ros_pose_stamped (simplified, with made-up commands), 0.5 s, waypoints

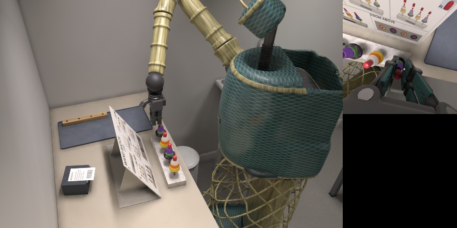R 489 -150 1062, 0 0 -100, 26 -97 0, 18. Base. Camera 453 1080 2058, -3 -79 -61, -100 3 1
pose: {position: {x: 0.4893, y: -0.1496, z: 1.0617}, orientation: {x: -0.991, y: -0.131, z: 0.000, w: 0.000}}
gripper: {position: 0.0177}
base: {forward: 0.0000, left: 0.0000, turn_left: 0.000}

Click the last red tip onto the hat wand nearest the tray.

pose: {position: {x: 0.4841, y: -0.1509, z: 1.0456}, orientation: {x: -0.991, y: -0.131, z: 0.000, w: 0.000}}
gripper: {position: 0.0001}
